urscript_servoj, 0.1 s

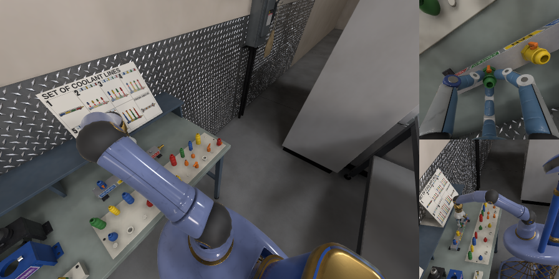R joints -18 48 -33 83 30 59 -54, 595 -22 69, -2 2 -100, 85 52 -1, 20, tips 0 -18 146, 18 9 146, -14 9 145. Torso joints 531. Base. Camera -10 90 730, 43 -52 -74, -77 -64 0
servoj([-0.3143, 0.8442, -0.5756, 1.4453, 0.5152, 1.0250, -0.9377])
rq_move(219)
set_thumb([0.000, -0.018, 0.146])
set_index([0.018, 0.009, 0.146])
set_middle([-0.014, 0.009, 0.145])
set_torso([0.531])
set_base([0.000, 0.000, 0.0000])

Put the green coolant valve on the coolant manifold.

servoj([-0.3817, 0.8764, -0.6906, 1.4617, 0.6310, 1.0426, -0.5340])
rq_move(245)
set_thumb([0.000, -0.008, 0.141])
set_index([0.003, 0.001, 0.139])
set_middle([-0.003, 0.002, 0.140])
set_base([0.000, 0.000, -0.0002])
